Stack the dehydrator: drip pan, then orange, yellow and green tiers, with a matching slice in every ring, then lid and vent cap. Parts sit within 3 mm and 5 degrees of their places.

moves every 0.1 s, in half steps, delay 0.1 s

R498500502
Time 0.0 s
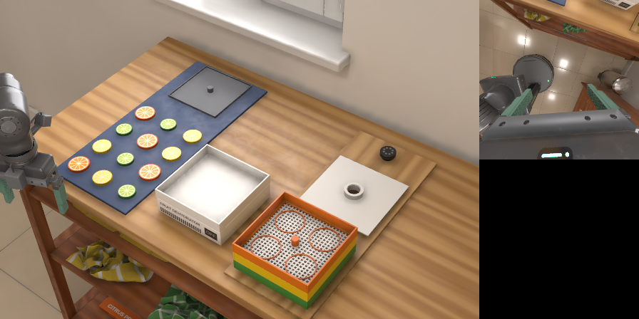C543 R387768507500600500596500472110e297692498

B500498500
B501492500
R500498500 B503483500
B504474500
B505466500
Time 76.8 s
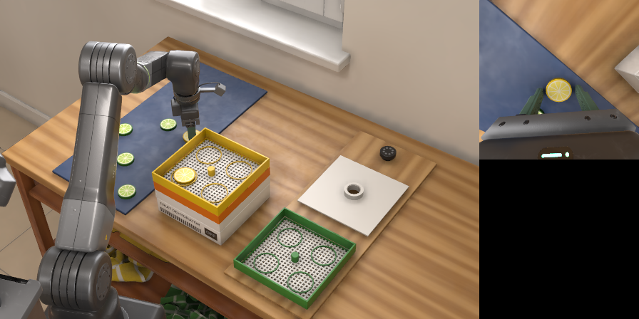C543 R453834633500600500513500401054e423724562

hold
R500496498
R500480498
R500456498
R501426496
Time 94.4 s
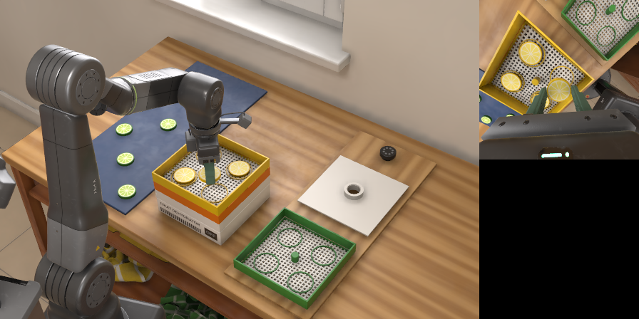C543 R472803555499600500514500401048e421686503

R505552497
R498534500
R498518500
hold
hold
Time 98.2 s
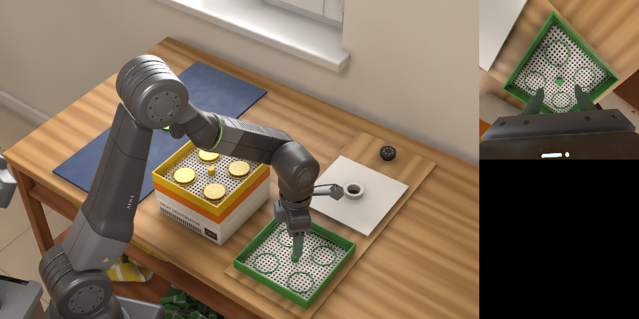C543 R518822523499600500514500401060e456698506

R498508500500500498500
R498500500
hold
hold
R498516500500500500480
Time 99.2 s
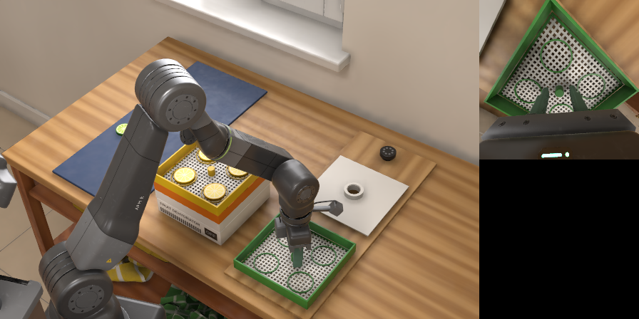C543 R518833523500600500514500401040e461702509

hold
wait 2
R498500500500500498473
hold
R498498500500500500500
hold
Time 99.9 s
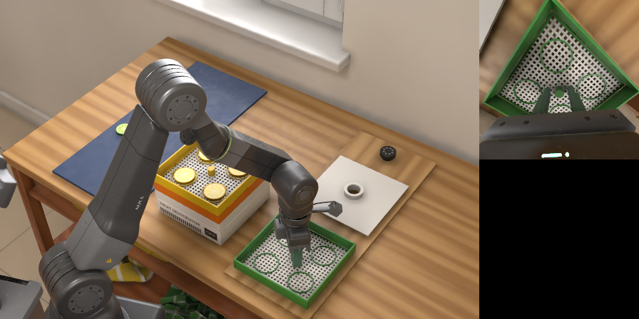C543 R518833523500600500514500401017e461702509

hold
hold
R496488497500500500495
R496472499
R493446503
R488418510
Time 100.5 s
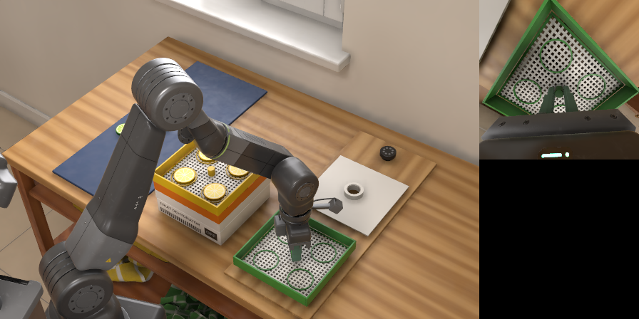C543 R517825524500600500514500401017e457699507

R480402516
R477400522
R472404527
R462412535
R450428547
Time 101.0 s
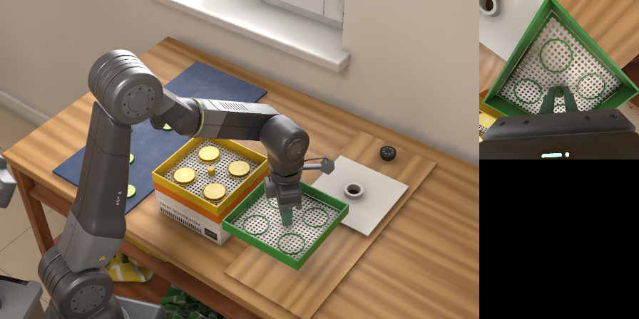C543 R511801530500600500514500401017e440690501

R439448559
R431470568
R427488571
R424498573
R424500573
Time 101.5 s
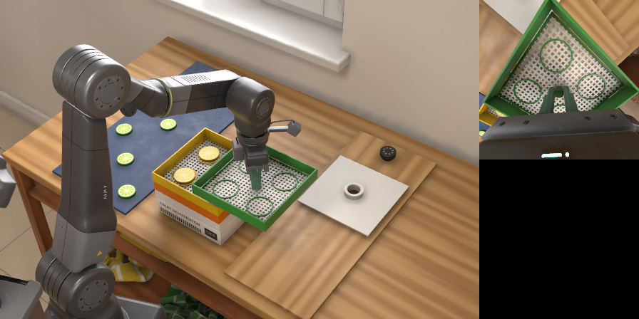C543 R492794549500600500514500401017e428687502

R426498573
R426498573
R429504570
R434510564
R452516548
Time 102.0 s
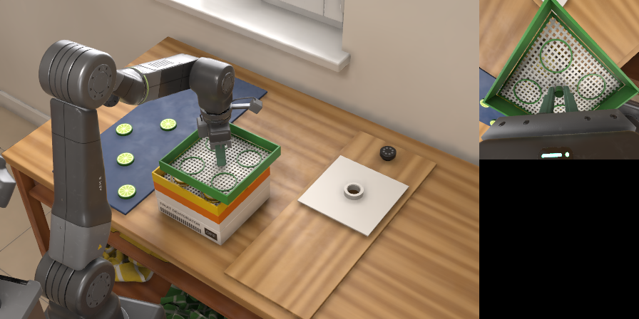C543 R473795568500600500514500401017e422688508

R475524524
R491522506
hold
hold
hold
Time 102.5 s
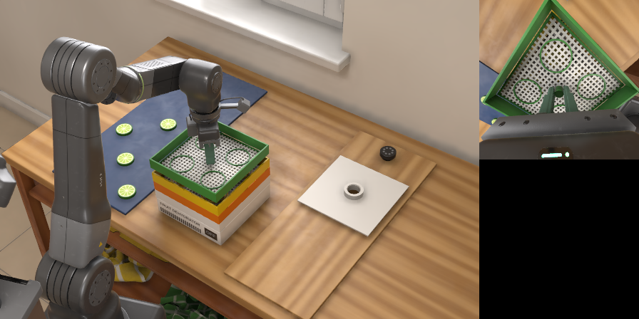C543 R470799572500600500514500401017e423688511

hold
R500504498
R501512496
R500512498
R500508498
R498506498500500498500
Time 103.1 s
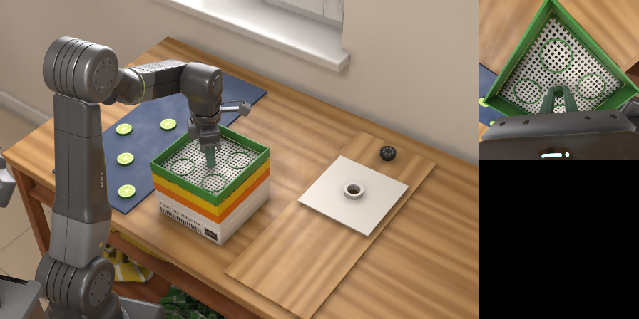C543 R470802572500600500514500401017e423689512

R498506498
R498504500
hold
hold
R498498498
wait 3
R500498500500500500540
R500498500500500500540
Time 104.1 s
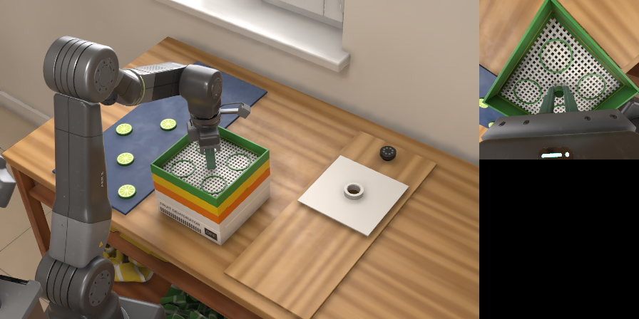C543 R470803572501600500514500401017e423689513

R498498498500500500540
R498498498500500500540
R498500498500500500525
hold
R498492498
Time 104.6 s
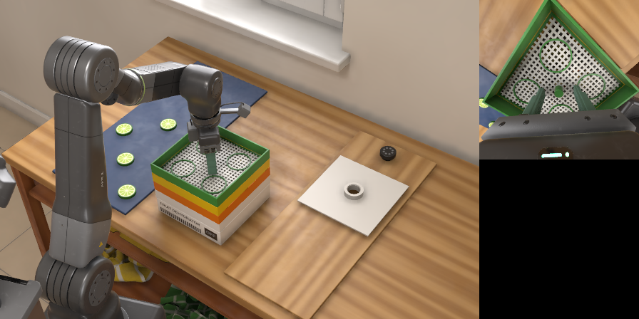C543 R470803572501600500514500401059e423689513

R498476500
R494456501
R483430503
R460426504
R431450509
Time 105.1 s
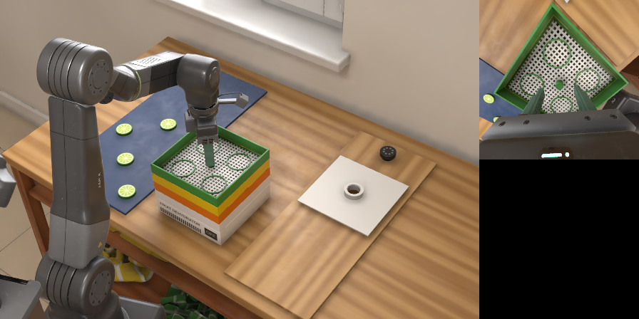C543 R467791572501600500514500401059e419686506

R407480514
R399494517
R397498516
R397500516
R397500516
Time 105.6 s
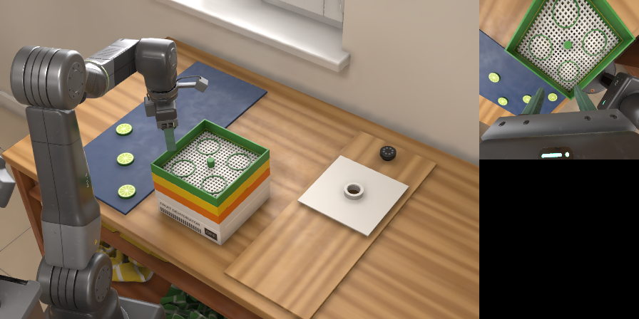C543 R442787577501600500514500401059e410685501

R399500517
R407512516
R426540512
R447570508
R468590506500502502500
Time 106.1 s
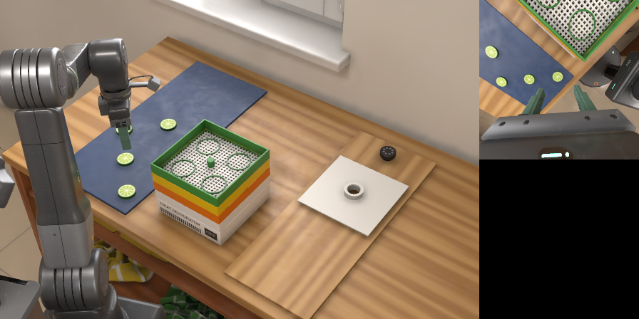C543 R418793581501600500514500401059e405685505

R483598503
R492602500
R496600499
R498592500
R498578498
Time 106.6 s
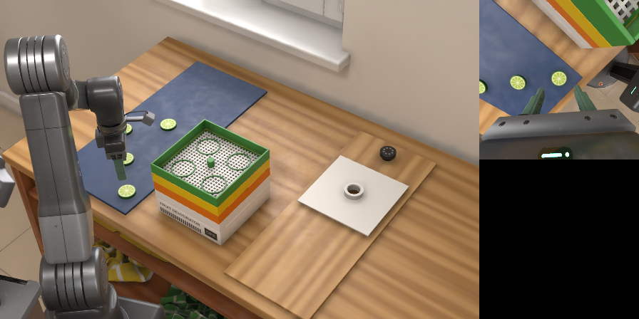C543 R414820582501600499513499401059e403692524

R500556498
R500532498
hold
hold
R500498498
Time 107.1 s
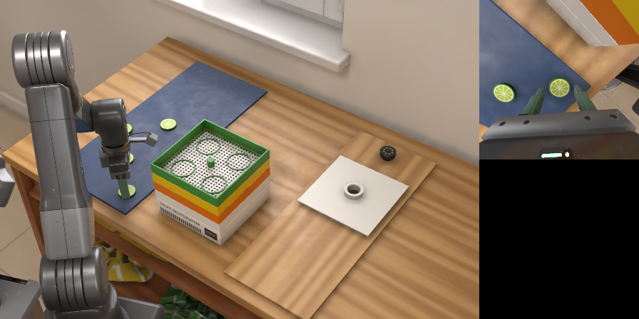C543 R414831582501600500513499401059e402696531

hold
hold
hold
R503498496
hold
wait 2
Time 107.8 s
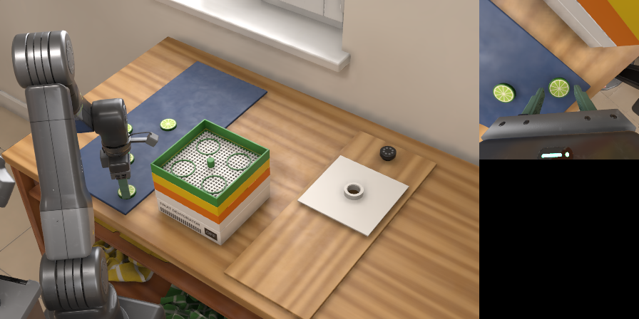C543 R414831582501600500513500401059e402696531

R500506498
R501512496
R500514498
R500512498
R500508498
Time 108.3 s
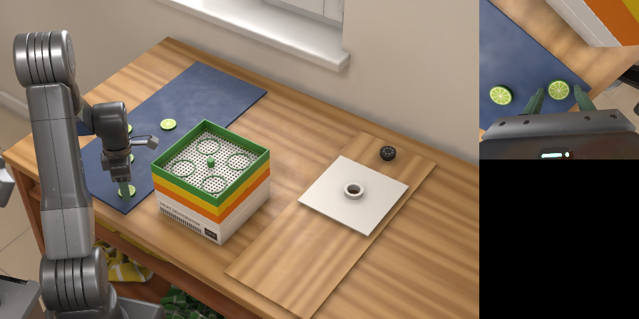C543 R414834581501600500513500401059e402697533

hold
hold
hold
R500498498502500500483
hold
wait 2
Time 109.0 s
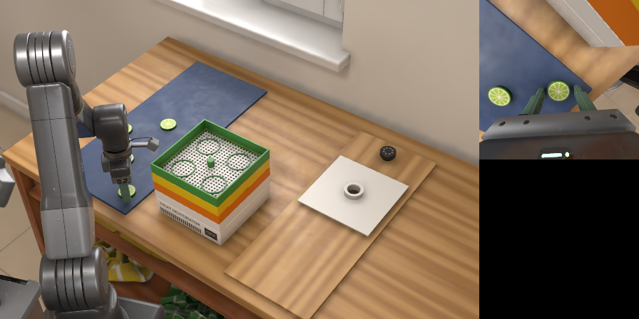C543 R414834581500600500513500401059e402697533

hold
hold
R500490500
R500472500
R500446498
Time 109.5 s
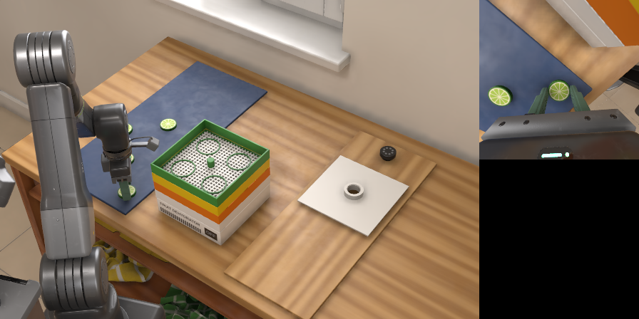C543 R414832582500600500513500401044e402696531

R501418496
R501402496
R503398496
R502396498
R505396497
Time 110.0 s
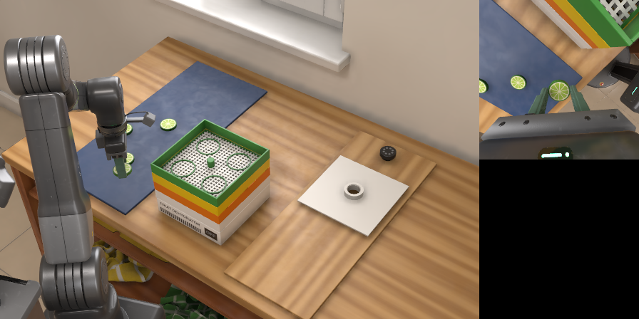C543 R415806581500600501513501401044e404687511

R513398494
R522402492
R544426486
R574464478
R595492474
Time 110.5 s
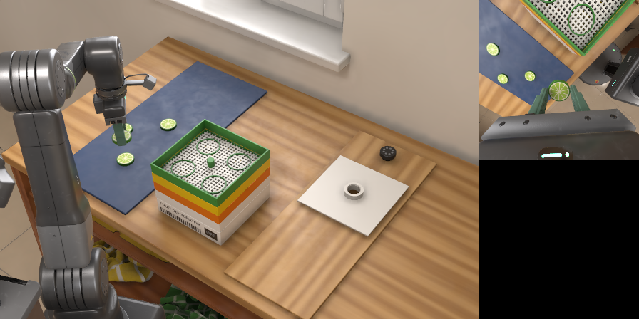C543 R422785579500600501513501401044e407684497

R600500471
R600504471500498500500
R598510470
R580534475
R552566484
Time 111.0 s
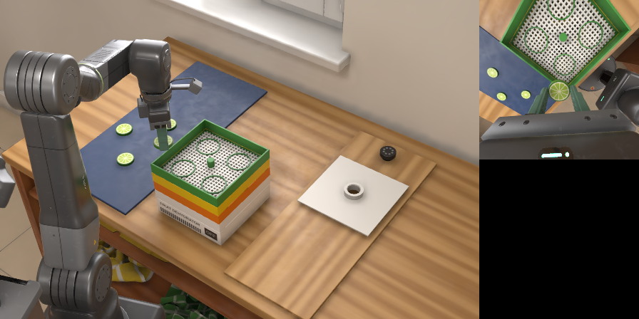C543 R449786571499600501514501401044e413684499

R526576493
R509564496
R500542498
R498522498
R498510498
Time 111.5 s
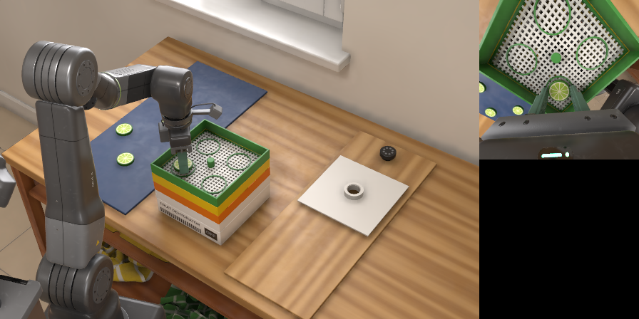C543 R454803570500600500514500401044e416686507

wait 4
R498500500
hold
hold
hold
R498500500500500500515
hold
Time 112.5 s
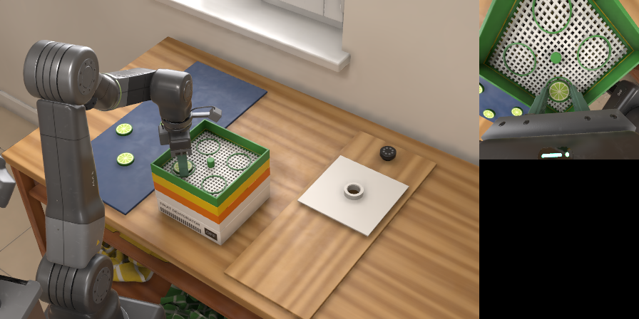C543 R454803570500600500514500401044e416687507

hold
hold
hold
hold
R500488498
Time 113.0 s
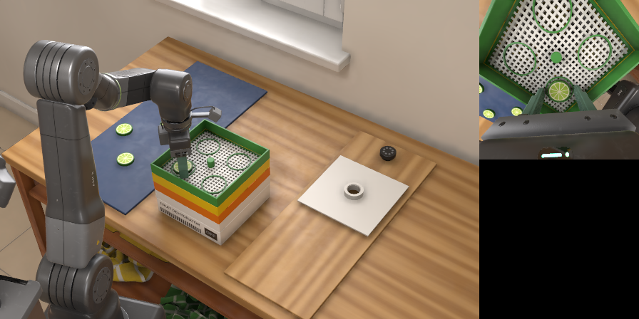C543 R454803570500600500514500401059e416687507

R500472498
R493450505
R483428513
R466432530
R443462552
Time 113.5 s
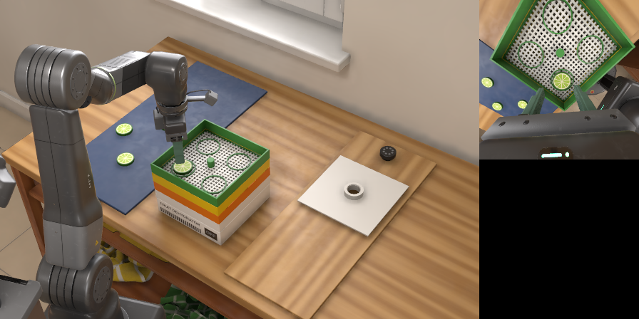C543 R450789573500600501514501401059e413685501

R429488568
R425500571
R428512567
R430526564
R435544560
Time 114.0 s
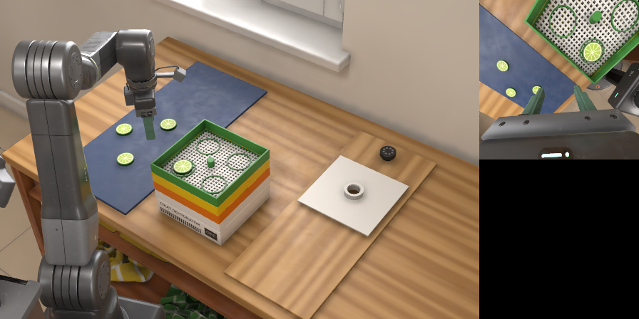C543 R430791592500600500514500401059e409688513

R440558555
R448570547
R453576544
R455580540
R456580538
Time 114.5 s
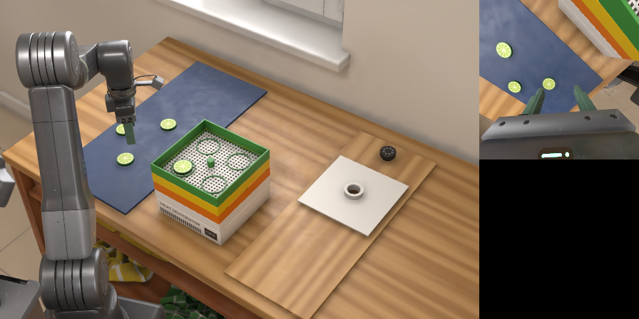C543 R416810606500600500514500401059e404697532

R463580533
R473580525
R483568513
R493546503
R500526498
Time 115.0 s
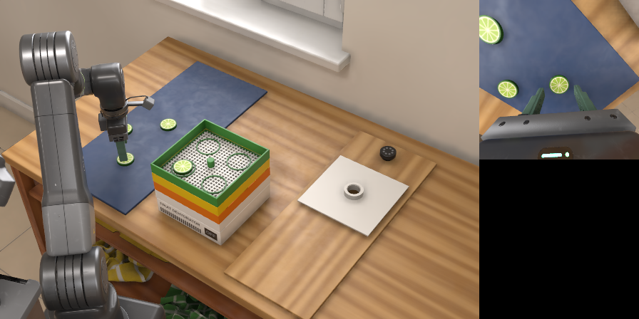C543 R409830612500600500514500401059e400706546

hold
hold
hold
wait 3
R503498496
hold
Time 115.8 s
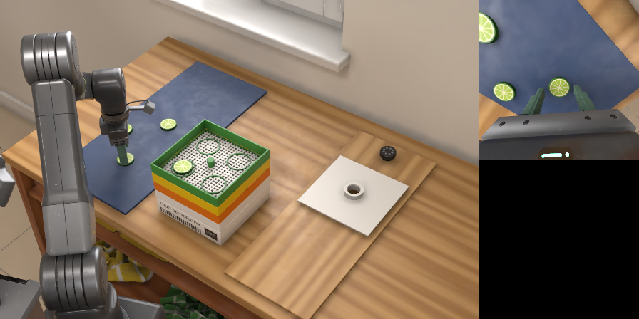C543 R409831612500600500514500401059e400707546

hold
hold
R500506498
R500514498
R500516498
R500512500
